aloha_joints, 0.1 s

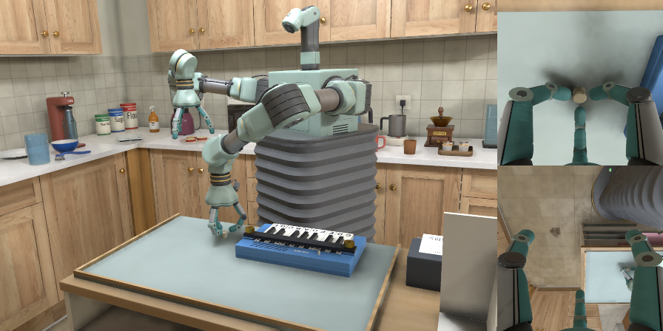R joints 102 56 -79 126 -118 128 117, 375 -254 276, 0 0 -100, 0 100 0, 142, tips 0 -82 147, 71 41 147, -71 41 147. L joints 94 22 -122 106 -114 71 -146, 449 93 24, 0 0 -100, -86 51 0, 30, tips 0 23 132, 20 -12 132, -19 -11 132. Torso joints 427. Base. Camera 1024 1130 505, -53 -82 -23, -83 55 -4
[1.648, 0.379, -2.123, 1.843, -1.990, 1.235, -2.549, 0.21, 0.000, 0.023, 0.132, 0.020, -0.012, 0.132, -0.019, -0.011, 0.132, 1.781, 0.975, -1.381, 2.203, -2.057, 2.239, 2.045, 1.00, 0.000, -0.082, 0.147, 0.071, 0.041, 0.147, -0.071, 0.041, 0.147, 0.427, 0.000, 0.000, 0.000]

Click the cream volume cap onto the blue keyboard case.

[1.629, 0.374, -2.129, 1.832, -2.006, 1.222, -2.540, 0.21, 0.000, 0.023, 0.132, 0.020, -0.012, 0.132, -0.019, -0.011, 0.132, 1.781, 0.975, -1.380, 2.204, -2.056, 2.239, 2.045, 1.00, 0.000, -0.082, 0.147, 0.071, 0.041, 0.147, -0.071, 0.041, 0.147, 0.427, 0.000, 0.000, 0.000]
